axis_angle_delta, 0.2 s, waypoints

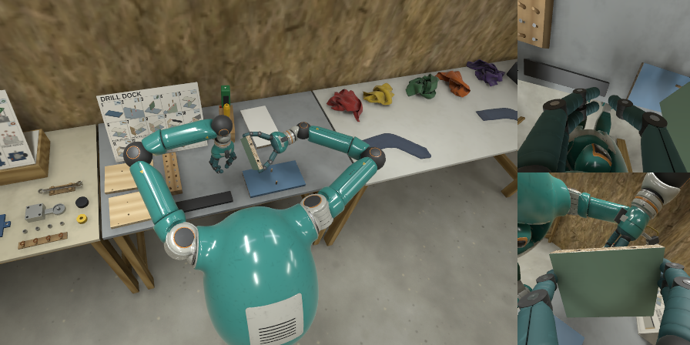R 410 -96 210, -22 97 -10, 78 24 58, 126, tips 0 -73 146, 12 79 143, -12 79 142. L 400 31 173, 0 0 -100, 25 -97 0, 12, tips 0 15 145, 12 -14 147, -12 -14 146. Base. Camera -375 184 1235, 55 -22 -81, -28 -96 7

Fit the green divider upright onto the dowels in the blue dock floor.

right position: 0.0 -2.6 -1.2; rotation: -0.01 0.94 -0.35 11.3; gripper: 11.9; thumb: 0.0 5.2 0.3; index: 0.0 -4.2 0.8; middle: 0.0 -3.7 0.8
left position: 0.0 0.1 0.0; rotation: -0.86 -0.48 -0.20 0.3; gripper: 1.2; thumb: 0.0 0.0 0.0; index: 0.0 0.0 0.0; middle: 0.0 0.0 0.0
